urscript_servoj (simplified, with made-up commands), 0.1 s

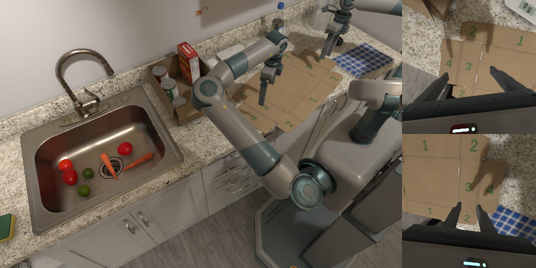R joints -9 115 15 107 126 -84 19, 454 -480 242, -2 20 -98, 3 -98 -21, 46. L joints 112 8 -86 101 -68 92 -62, 476 -75 253, 2 -1 -100, 40 -92 2, 128. Torso joints 566. Base. Camera -27 635 1113, 49 -33 -81, -64 -77 -8
right: servoj([-0.1598, 1.9985, 0.2633, 1.8641, 2.1956, -1.4691, 0.3271])
right: rq_move(163)
left: servoj([1.9582, 0.1386, -1.4934, 1.7704, -1.1916, 1.6093, -1.0785])
left: rq_move(0)
set_torso([0.566])
set_base([0.000, 0.000, 0.0000])

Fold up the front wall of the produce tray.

right: servoj([-0.2912, 2.0348, 0.3555, 1.9298, 2.3063, -1.3176, 0.3702])
right: rq_move(199)
left: servoj([1.9815, 0.1045, -1.5172, 1.8199, -1.1842, 1.5514, -0.7995])
set_base([0.000, 0.000, 0.0002])
